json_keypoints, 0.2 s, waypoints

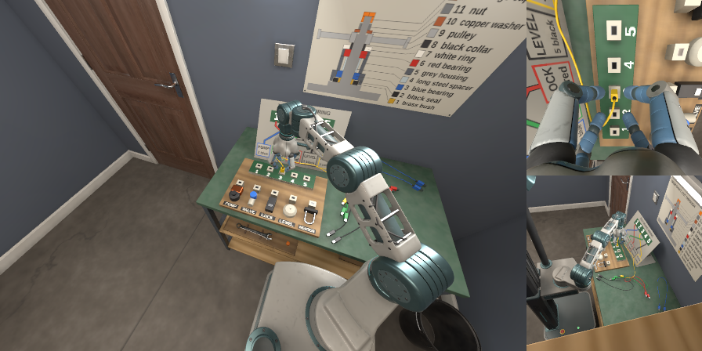R 549 282 104, 0 0 -100, -71 71 0, 50, tips 0 -34 157, 35 0 157, 0 34 158, -35 0 157. Base. Head 20 52. Camera 11 188 707, 58 21 -79, 33 -94 0
{"arm": {"points": [549.2, 282.3, 224.5, 574.2, 257.6, 104.5, 524.7, 306.9, 104.4], "thumb": [0.0, -34.4, 157.4], "index": [34.9, 0.0, 157.3], "middle": [0.0, 34.5, 157.6], "ring": [-35.0, 0.0, 157.5]}, "base": [0.0, 0.0, 0.000], "head": [0.341, 0.909]}

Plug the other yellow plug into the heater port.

{"arm": {"points": [550.4, 282.3, 265.2, 573.8, 257.3, 145.0, 525.5, 307.6, 145.4], "thumb": [0.0, -33.9, 157.7], "index": [35.1, 0.0, 157.3], "middle": [0.0, 34.1, 157.6], "ring": [-35.1, 0.0, 157.3]}}
